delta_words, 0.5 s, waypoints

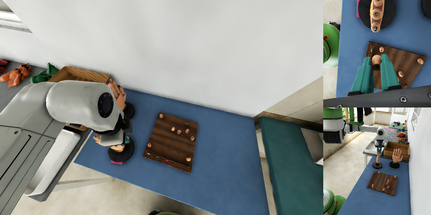R -132 385 108, 0 100 1, -15 -1 99, 18. Base. Head 10 59. Camera 1439, 0 86 52, 100 0 0

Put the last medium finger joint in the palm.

R left 94 up 53 away 6 cw 17 close 8 B500500500 E500500
